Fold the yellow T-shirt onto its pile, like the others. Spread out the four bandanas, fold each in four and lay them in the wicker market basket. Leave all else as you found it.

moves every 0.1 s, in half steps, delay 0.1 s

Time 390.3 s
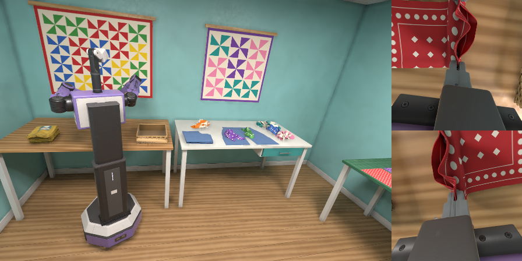C523 R309689706508598480402504478003e365579706 L315689678500594534600497509002e247595634

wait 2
R491498498500504498500 L491498496500496498500
R480498495501508498500 L482498494501492496500
R467496492501516496500 L468498489502486493500
R456496490502520493500 L457498486503480489500
R446496489502526491500 L447498485503474487500
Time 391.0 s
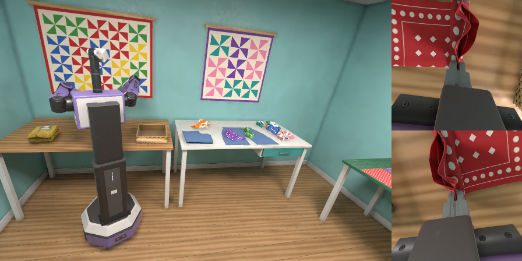C523 R304688705509598480401506486003e361579706 L311688677501594535598493516002e242595632

R442498490502528491500 L441500486502472485500
R439504489501530489500 L439506487500474485500
R442510490503530489500 L439512487498476484500
R443520488505530488500 L441518486496476483500
R446524489506530490500 L443524488495476481500
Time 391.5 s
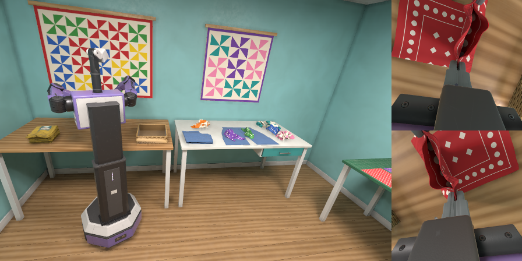C523 R292689703512597479401514506003e351582704 L299689674504593536593483533002e231596625

R448530489506528490500 L445530487497478480500
R450532490506526490500 L448532489499480482500
R452536490505522488500 L450536488499480482500
R454538489503522489500 L451538488499480482500e452542448
R456540489504520491500 L454542489499480482500e457548445
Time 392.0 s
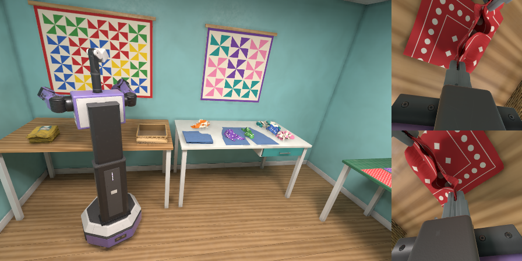C523 R281696701517597480406522526003e337589700 L287696672512593535583471548002e219603615

R456542490504522491500 L454542491499480482500
R459544492504520491500 L454544491499480482500
R461546491503520489500 L457544492500480484500
R465542492502516491500 L463542493500482485500
R469536493502514493500 L469536493501484487500
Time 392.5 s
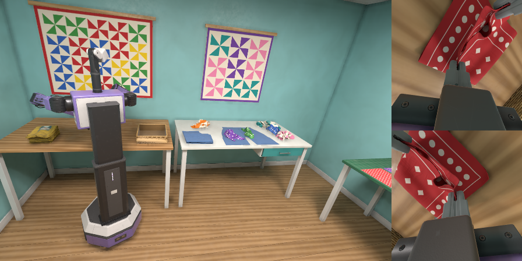C523 R272706699521595479413528541003e326601695 L277706670519591537570460560002e211612604

R478528495501510496500 L478528493500488492500
R484520496501508498500 L483520496500490494500
R493512498 L491512498
hold
hold
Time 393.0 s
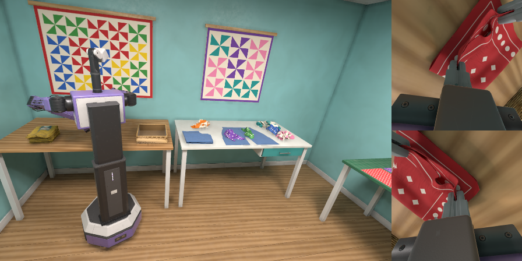C523 R268711698523595478417531547003e321610690 L273711669521589539563456565002e209617598

hold
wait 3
R496502501500500498500 L500500498
R494502501 L497502497501500498500
R492506502498498499500 L495504495503502497500
R490506501 L492506494505502497500
